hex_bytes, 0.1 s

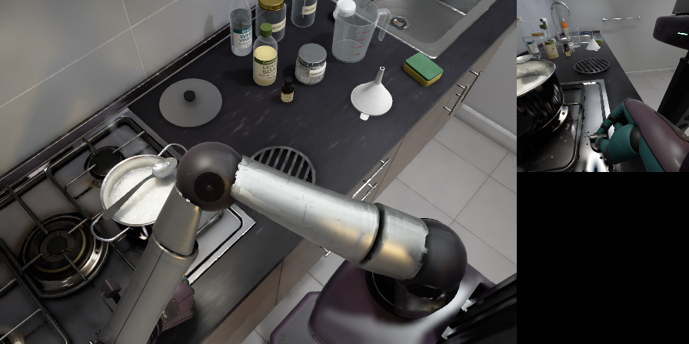R -181 908 272, -24 78 57, 92 0 39, 0, tips 13 38 123, 16 56 125, 6 45 63, -10 43 56, -22 42 51. Camera 935, 1 86 51, 100 -1 0

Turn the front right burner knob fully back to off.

80D8037E1800800800FF67D373F85A7DB8CD86D800800800800800800800800800
